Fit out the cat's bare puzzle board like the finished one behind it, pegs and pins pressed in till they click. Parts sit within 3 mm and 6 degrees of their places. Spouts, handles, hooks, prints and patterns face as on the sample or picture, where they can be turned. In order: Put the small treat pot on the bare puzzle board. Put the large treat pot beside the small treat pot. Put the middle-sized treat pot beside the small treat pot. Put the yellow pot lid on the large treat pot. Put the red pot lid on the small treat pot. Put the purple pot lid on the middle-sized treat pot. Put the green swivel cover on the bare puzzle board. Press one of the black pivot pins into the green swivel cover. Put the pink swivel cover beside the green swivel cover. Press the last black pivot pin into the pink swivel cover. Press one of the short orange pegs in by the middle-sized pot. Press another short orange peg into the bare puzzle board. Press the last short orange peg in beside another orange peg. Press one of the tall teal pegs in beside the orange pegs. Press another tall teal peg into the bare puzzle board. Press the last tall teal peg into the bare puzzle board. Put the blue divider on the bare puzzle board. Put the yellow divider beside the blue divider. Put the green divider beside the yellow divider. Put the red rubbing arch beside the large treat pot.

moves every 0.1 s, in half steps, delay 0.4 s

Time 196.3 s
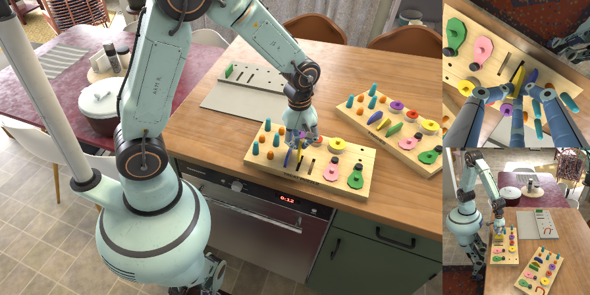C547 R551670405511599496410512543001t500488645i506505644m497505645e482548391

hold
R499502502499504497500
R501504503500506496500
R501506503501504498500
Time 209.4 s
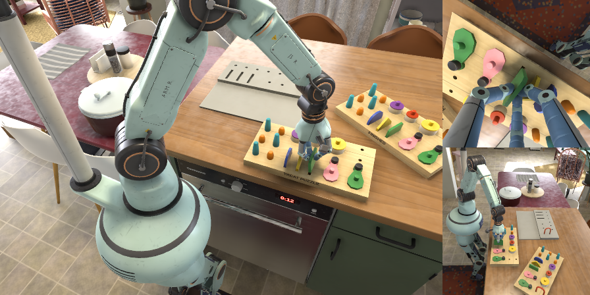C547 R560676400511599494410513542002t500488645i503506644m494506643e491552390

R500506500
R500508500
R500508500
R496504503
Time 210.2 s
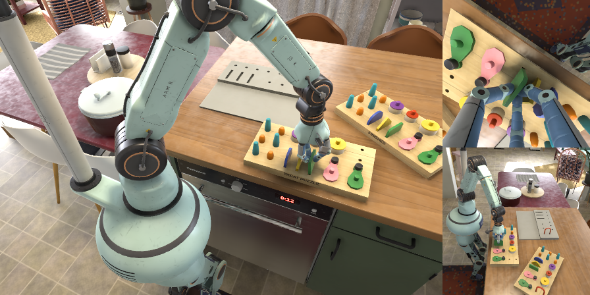C547 R560678400512599494409514539002t500488645i503506644m494506643e492553391

R515506492513500527500
R512508495510500521500
hold
R500502500
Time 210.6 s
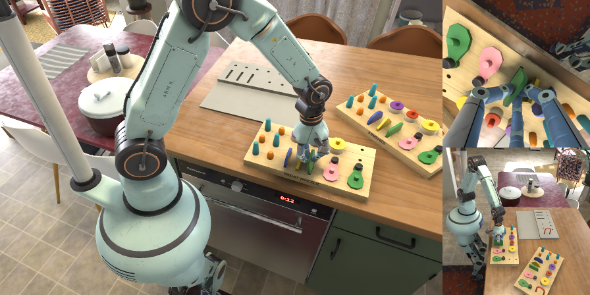C547 R559678400510599494408511539001t500488645i503506644m494506643e492553391

R500502500502500501500
hold
hold
R500506500
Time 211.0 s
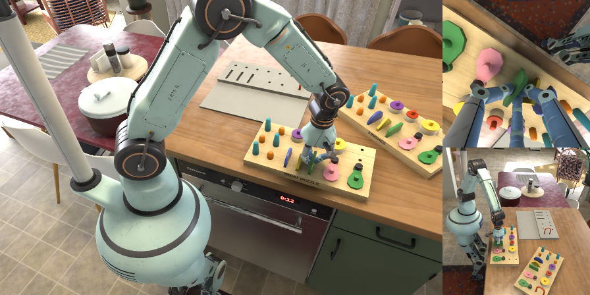C547 R561679399499600500408499539001t500489645i503506644m494506643e498556389

R501510498
R501514498
R502518501
R502520501t500531477
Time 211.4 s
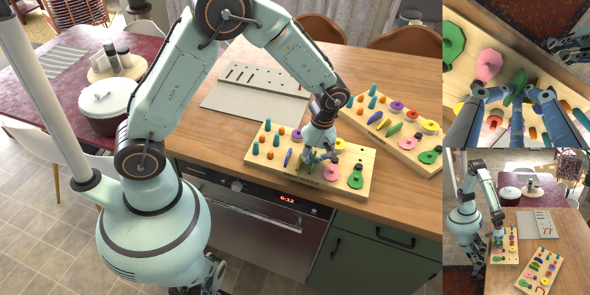C547 R561679399498600500408498539001t500489645i503506644m494506643e498556389

R500520500
R500516500
Rm532479467
R500508500
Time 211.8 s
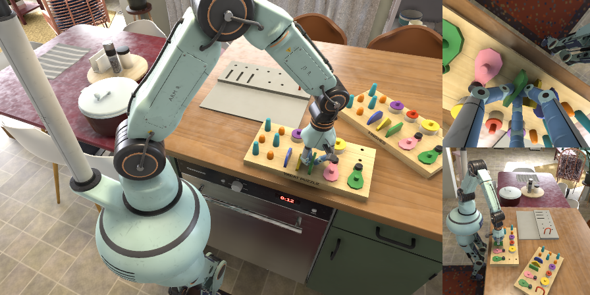C547 R561681399498600500408498539002t500489645i503506644m494506643e499557389

R500502500
R500500500
hold
hold
Rt500517490i480486484m519488486
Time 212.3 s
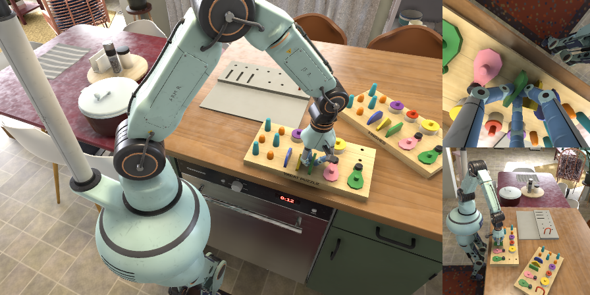C547 R561682399498600501408498539001t500489645i503506644m494506643e499557389

Rt500501500i499500500m501500500
Rt500498500i502501500m498501500
Rt500496500i503502500m497502500
Rt500491500i511505500m493503501
Rt500489501i513504501m491503502
Rt500494501i512503501m491503502
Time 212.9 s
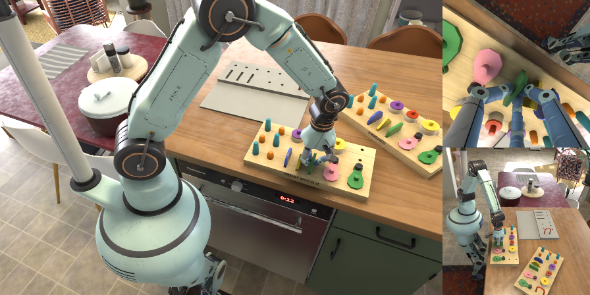C547 R561681399498600501408498539005t500487645i505507645m493507644e499557389

Ri507501501m494502502
R500492500
R500476500m498501501
R501460507
